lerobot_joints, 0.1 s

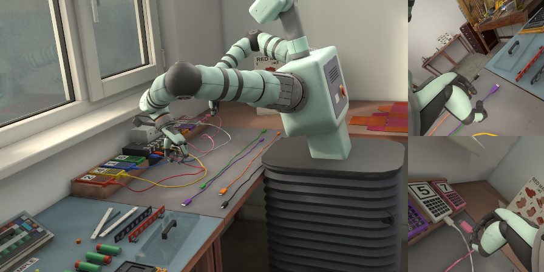R joints 113 58 -105 112 -141 116 -58, 519 -226 77, 13 2 -99, 15 -99 0, 0, tips 14 35 91, 16 46 93, 5 38 52. L joints 108 86 -105 115 -112 129 -8, 378 368 102, 3 17 -99, 99 -17 0, 9, tips 14 -24 90, 14 -55 92, 5 -36 63. Torso joints 158. Base. Camera -262 1440 573, 43 -85 -30, -90 -42 -8
{"right_j1.pos": 112.8, "right_j2.pos": 57.7, "right_j3.pos": -105.5, "right_j4.pos": 112.1, "right_j5.pos": -141.1, "right_j6.pos": 115.5, "right_j7.pos": -57.7, "right_grip.pos": 0, "right_thumb_x.pos": 14.5, "right_thumb_y.pos": 35.2, "right_thumb_z.pos": 91.1, "right_index_x.pos": 15.6, "right_index_y.pos": 46.0, "right_index_z.pos": 93.3, "right_middle_x.pos": 5.4, "right_middle_y.pos": 38.5, "right_middle_z.pos": 51.6, "left_j1.pos": 108.1, "left_j2.pos": 86.2, "left_j3.pos": -104.8, "left_j4.pos": 114.5, "left_j5.pos": -112.5, "left_j6.pos": 128.8, "left_j7.pos": -7.8, "left_grip.pos": 11, "left_thumb_x.pos": 14.5, "left_thumb_y.pos": -24.1, "left_thumb_z.pos": 90.3, "left_index_x.pos": 14.5, "left_index_y.pos": -54.9, "left_index_z.pos": 91.5, "left_middle_x.pos": 5.5, "left_middle_y.pos": -36.2, "left_middle_z.pos": 62.6, "t1.pos": 157.7, "forward.pos": 0.0, "left.pos": 0.0, "turn_left.pos": 0.0}

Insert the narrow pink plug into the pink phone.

{"right_j1.pos": 110.3, "right_j2.pos": 60.7, "right_j3.pos": -106.7, "right_j4.pos": 109.0, "right_j5.pos": -140.2, "right_j6.pos": 115.6, "right_j7.pos": -56.0, "right_grip.pos": 0, "right_thumb_x.pos": 17.4, "right_thumb_y.pos": 50.3, "right_thumb_z.pos": 80.1, "right_index_x.pos": 19.6, "right_index_y.pos": 29.0, "right_index_z.pos": 81.3, "right_middle_x.pos": 5.4, "right_middle_y.pos": 38.5, "right_middle_z.pos": 50.9, "left_j1.pos": 108.1, "left_j2.pos": 86.2, "left_j3.pos": -104.8, "left_j4.pos": 114.5, "left_j5.pos": -112.5, "left_j6.pos": 128.8, "left_j7.pos": -7.8, "left_grip.pos": 11, "left_thumb_x.pos": 13.9, "left_thumb_y.pos": -23.6, "left_thumb_z.pos": 90.2, "left_index_x.pos": 14.3, "left_index_y.pos": -54.7, "left_index_z.pos": 91.5, "left_middle_x.pos": 5.5, "left_middle_y.pos": -36.3, "left_middle_z.pos": 62.7, "t1.pos": 157.7, "forward.pos": -0.1, "left.pos": 0.1, "turn_left.pos": 0.0}
